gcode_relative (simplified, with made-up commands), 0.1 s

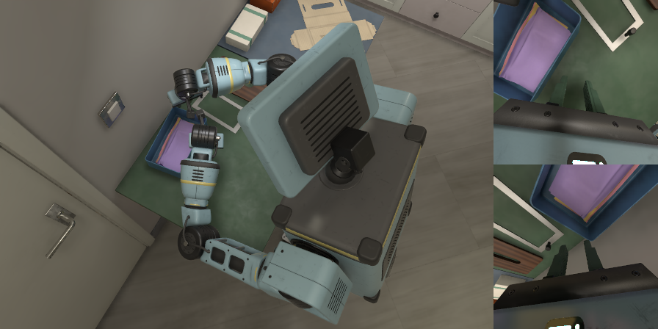R 663 -162 111, 25 -13 -96, 54 84 3, 32. L 498 -55 113, 16 -26 -95, -88 -47 -2, 32. Base. Camera 160 372 1302, 14 -33 -93, -89 -46 3

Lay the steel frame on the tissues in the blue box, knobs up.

T1 G91 G1 X-2.9 Y1.5 Z-2.5 A-0.6 B-1.4 C3.7 S31.6
T2 G91 G1 X-6.7 Y-11.2 Z-1.6 A-1.2 B-0.5 C2.8 S31.6
